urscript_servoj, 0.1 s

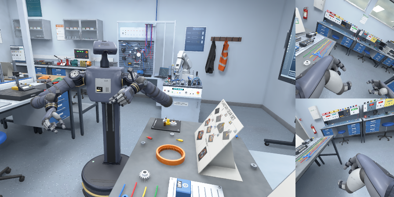R joints 49 43 -48 110 40 -57 91, 612 -102 129, 23 71 -67, 95 -31 0, 21, tips 15 22 124, 15 73 126, 6 43 74, -10 40 66, -21 39 60. L joints 47 56 -25 118 70 -56 81, 560 170 282, 20 -86 -47, -97 -22 0, 21, tips 15 -22 124, 15 -72 125, 7 -44 74, -9 -40 66, -22 -39 59. Torso joints 659. Base. Camera 1450 391 562, -96 -3 -28, -4 100 3
servoj([0.8593, 0.7517, -0.8455, 1.9222, 0.6930, -0.9888, 1.5908]) # right
rq_move(198) # right
set_thumb([0.015, 0.022, 0.124]) # right
set_index([0.015, 0.073, 0.126]) # right
set_middle([0.006, 0.043, 0.074]) # right
set_ring([-0.010, 0.040, 0.066]) # right
set_little([-0.021, 0.039, 0.060]) # right
servoj([0.8140, 0.9791, -0.4342, 2.0602, 1.2247, -0.9768, 1.4221]) # left
rq_move(199) # left
set_thumb([0.015, -0.022, 0.124]) # left
set_index([0.015, -0.072, 0.125]) # left
set_middle([0.007, -0.044, 0.074]) # left
set_ring([-0.009, -0.040, 0.066]) # left
set_little([-0.022, -0.039, 0.059]) # left
set_torso([0.659])
set_base([0.000, 0.000, 0.0000])

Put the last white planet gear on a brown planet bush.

servoj([0.8588, 0.7519, -0.8451, 1.9263, 0.6897, -0.9911, 1.5939]) # right
rq_move(199) # right
set_index([0.015, 0.072, 0.126]) # right
set_little([-0.022, 0.039, 0.059]) # right
servoj([0.8117, 0.9819, -0.4318, 2.0631, 1.2259, -0.9756, 1.4230]) # left
rq_move(198) # left
set_index([0.015, -0.071, 0.125]) # left
set_middle([0.006, -0.044, 0.074]) # left
set_ring([-0.010, -0.040, 0.066]) # left
set_little([-0.021, -0.039, 0.059]) # left
set_base([0.027, 0.002, 0.1237])
